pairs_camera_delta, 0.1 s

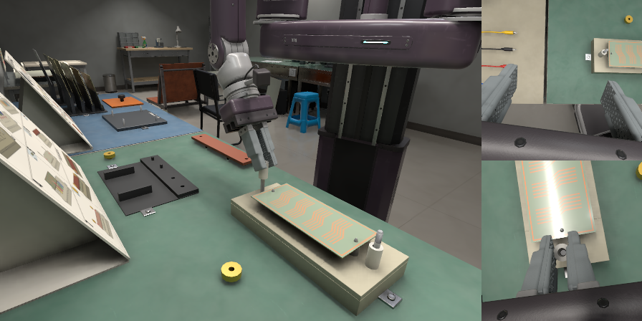R 45 4 549, 31 95 -8, -81 22 -54, 16. L 392 -123 232, -52 85 6, -47 -35 81, 94. Base. Camera 324, 2 -92 -39

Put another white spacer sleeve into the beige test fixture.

R: position x=+1 y=+0 z=+1 grip=-7 | L: position x=+0 y=+0 z=+0 | base forward=+0 left=+0 turn_left=+0.0
